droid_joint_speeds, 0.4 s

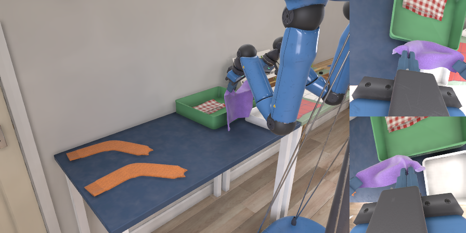R joints -19 -2 138 2 -103 23, 450 -84 1061, 50 20 -84, 0 -97 -23, 5. L joints -19 -1 138 2 -103 24, 451 78 1062, 50 -21 -84, 0 -97 24, 4. Torso joints 746. Base. Camera -346 1041 1477, 72 -56 -41, -63 -78 -4

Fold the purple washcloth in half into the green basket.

[0.33, 0.45, -0.03, 0.04, -0.23, -0.18, 0.95, -0.16, 0.60, -0.26, -0.18, -0.15, -0.01, 1.00, 0.000, 0.000, 0.000, 0.000]
